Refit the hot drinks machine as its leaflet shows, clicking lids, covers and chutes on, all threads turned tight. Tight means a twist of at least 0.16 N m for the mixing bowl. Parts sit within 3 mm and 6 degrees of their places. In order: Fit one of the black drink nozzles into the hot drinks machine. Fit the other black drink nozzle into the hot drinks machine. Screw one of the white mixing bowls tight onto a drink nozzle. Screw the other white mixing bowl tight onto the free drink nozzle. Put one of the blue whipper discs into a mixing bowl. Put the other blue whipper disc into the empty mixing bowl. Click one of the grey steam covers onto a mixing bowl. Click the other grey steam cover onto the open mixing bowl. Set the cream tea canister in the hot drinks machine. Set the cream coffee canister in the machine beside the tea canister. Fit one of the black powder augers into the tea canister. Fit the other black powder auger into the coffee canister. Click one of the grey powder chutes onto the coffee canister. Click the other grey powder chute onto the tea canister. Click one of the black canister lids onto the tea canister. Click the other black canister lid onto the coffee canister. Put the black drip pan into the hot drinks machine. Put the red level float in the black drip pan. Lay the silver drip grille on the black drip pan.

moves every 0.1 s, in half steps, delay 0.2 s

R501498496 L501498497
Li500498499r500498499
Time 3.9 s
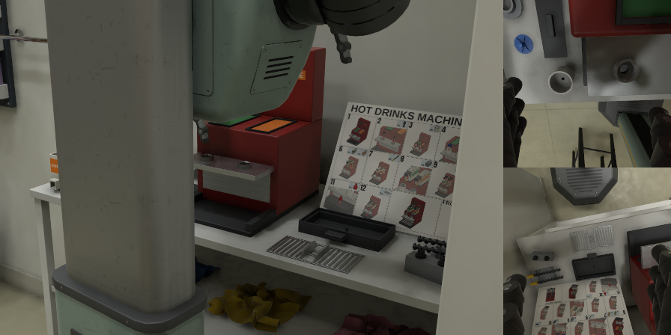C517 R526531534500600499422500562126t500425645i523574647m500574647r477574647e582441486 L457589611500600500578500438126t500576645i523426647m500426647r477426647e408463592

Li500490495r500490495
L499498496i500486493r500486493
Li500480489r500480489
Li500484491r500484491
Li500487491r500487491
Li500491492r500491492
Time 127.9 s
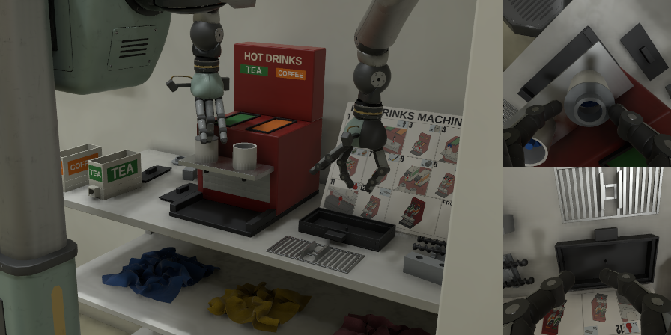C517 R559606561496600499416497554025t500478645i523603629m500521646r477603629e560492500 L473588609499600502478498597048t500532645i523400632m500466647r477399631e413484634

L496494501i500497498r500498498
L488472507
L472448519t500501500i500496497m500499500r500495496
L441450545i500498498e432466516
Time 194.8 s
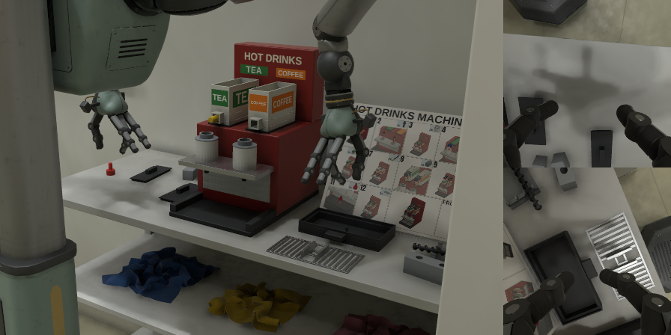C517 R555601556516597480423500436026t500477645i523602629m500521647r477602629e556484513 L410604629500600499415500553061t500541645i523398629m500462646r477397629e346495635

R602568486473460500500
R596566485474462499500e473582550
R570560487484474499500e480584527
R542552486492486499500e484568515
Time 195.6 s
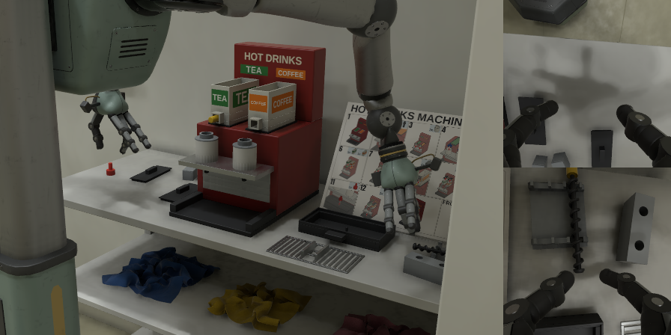C517 R587625550526589462454477414026t500477645i523602629m500521647r477602629e549510527 L410604629500600499415500553061t500541645i523398629m500462646r477397629e345495635

hold
hold
R506512495
R511526492
R511530492e490542500
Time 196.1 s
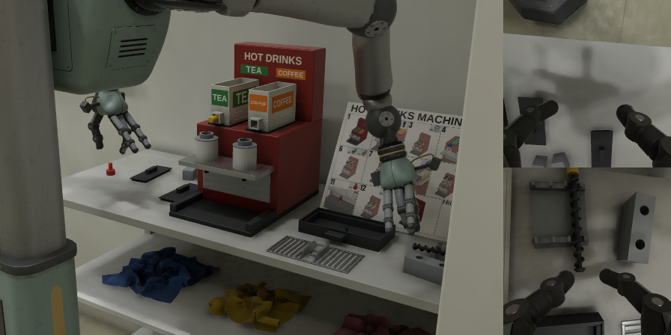C517 R587626550527589463454478414026t500477645i523602629m500521647r477602629e549511527 L410604629500600499415500553061t500541645i523398629m500462646r477397629e346495635

R512530493503500500500e492542493
R512530489e490540497
R510524490e488532504
R504514495
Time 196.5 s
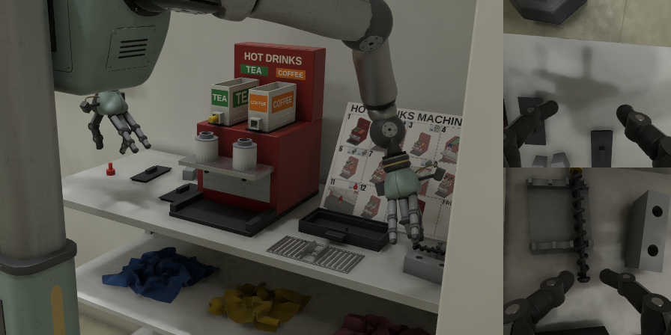C517 R590633549526589463454478414026t500477645i523602629m500521647r477602629e547519526 L410604629500600499415501553061t500541645i523398629m500462646r477397629e345495635

hold
R499498498
Rt500502500m500498500
Rt500505500m500495500
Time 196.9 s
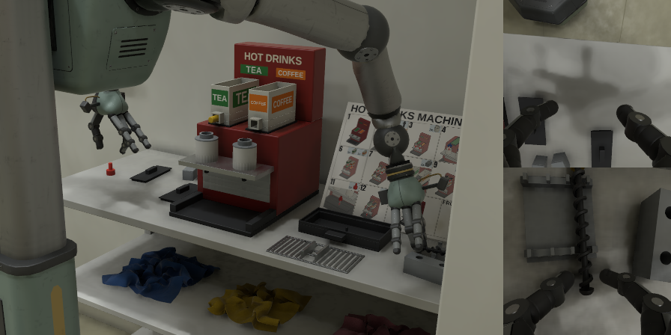C517 R591635548526589463454478414026t500477645i523602629m500521647r477602629e546521526 L410604629500600499415500553061t500541645i523398629m500462646r477397629e346495635

hold
Rt500505500m500495500
Rt500505500m500495500
Rt500505500m500495500
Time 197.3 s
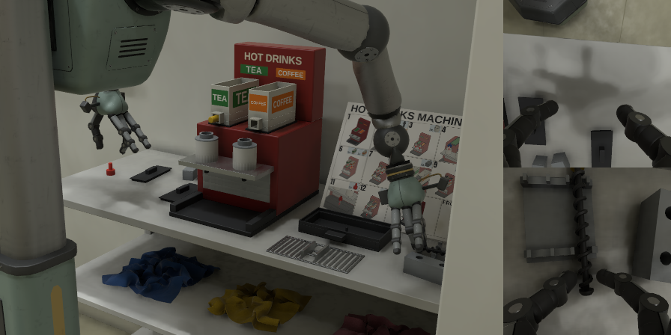C517 R591635548526589463454478414018t500481645i523602629m500517647r477602629e547521526 L410604629500600499415500553061t500541645i523398629m500462646r477397629e346495635

Rt500505500m500495500
Rt500511495i500498501m500483492r500498501
Rt500522488i500496504m500466480r500496504
Rt500531481i500494505m500456467r500494505
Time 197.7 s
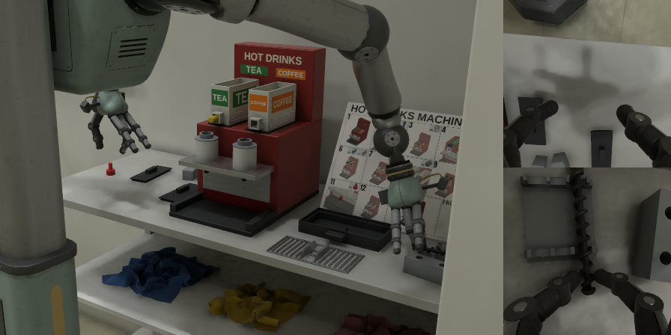C517 R591635548526589463454478414013t500484646i523602629m500515648r477602629e547521526 L410604629500600499415500553061t500541645i523398629m500462646r477397629e346495635

Ri500494505r500494505
Rt500530482i500494505m500456468r500494505
Ri500494505r500494505
Ri500493505r500493505
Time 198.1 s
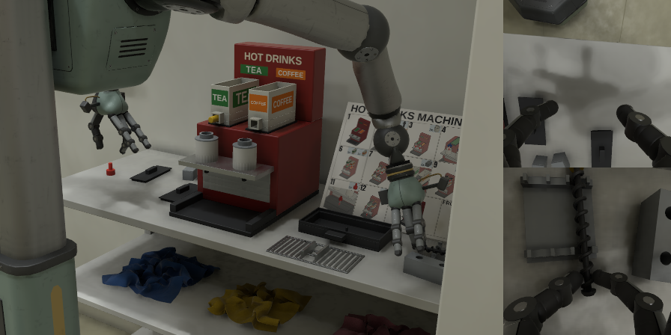C517 R591635548526589463454478414009t500486644i523596634m500513646r477596634e547521526 L410604629500600499415500553061t500541645i523398629m500462646r477397629e346495635

hold
hold
R498466497i500497502r500497502
R494436499502506499500i500497502r500497502
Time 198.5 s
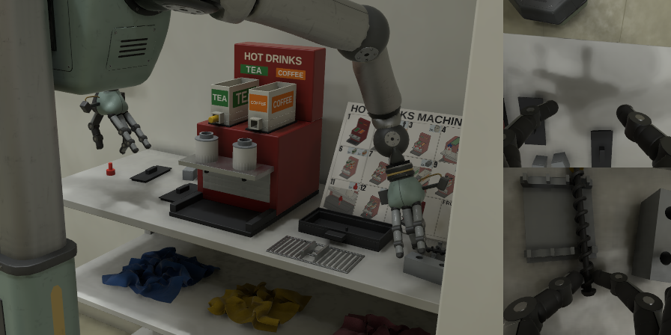C517 R591635548526589463454478414009t500486644i523589640m500513646r477589640e547521526 L410604629500600499415500553061t500541645i523398629m500462646r477397629e346495635

R481432502509526498500
R465446504514544499500
R455462507518556497500
R450474507520562497500 L504498495500502500500t500498500m500502500
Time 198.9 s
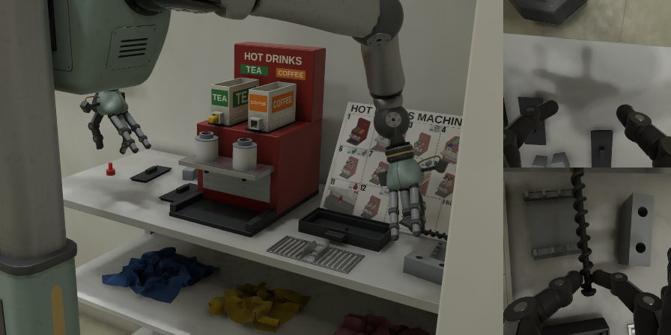C517 R588624549523590464443482420009t500486644i523586642m500513646r477586642e551514522 L410604629500600499415501553061t500541645i523398629m500462646r477397629e345495635

R449478506519562498500e513478478 L525492474500508497500t500495500m500505500
R449476506517564500500e512468486 L551486449502516493500t500492500m500509500
R450476507513566500500e506468488 L573482430504524492500t500489500m500511500
R450478507511566502500e507482490 L586480418503528490500t500488500m500512500
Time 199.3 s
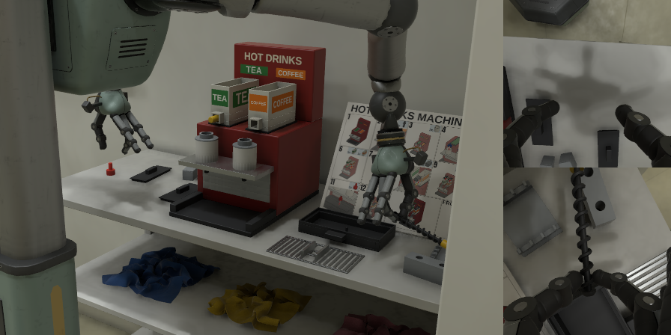C517 R577618551510595470413494451009t500486644i523586642m500513646r477586642e555509515 L414603626502600499417502556057t500539645i523398629m500464646r477397629e347495635

R450478507508566504500e506484488 L592478413503530490500t500489500m500510500
R450478507506566505500e506486488 L593478410503530490500t500496499i500501501m500506499r500501501
R450478507505566504500e507490482 L591478411504530489500t500499500i500500499m500500501r500500499
R450478507504566505500e505490476 L591478414504530489500t500498500m500501500r500500499
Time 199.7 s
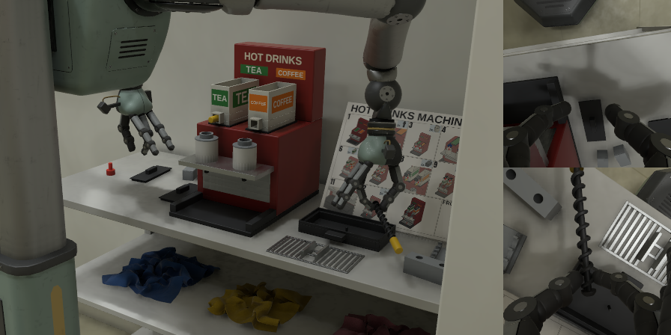C517 R566614553496597476400495499009t500486644i523586642m500513646r477586642e557503511 L433599609508600501432505573033t500527645i523398629m500477646r477397629e366494641

R449478506503564508500e508492477 L589478415504530489500t500497499i500500499m500504499r500500499
R448476507502566509500 L591476414506530488500t500491498i500502502m500514496r500503503
R448478507499566508500 L591478414507530490500t500498500i500499500m500501500r500499500
R448478507497566510500 L591478414507530490500t500497500m500503500
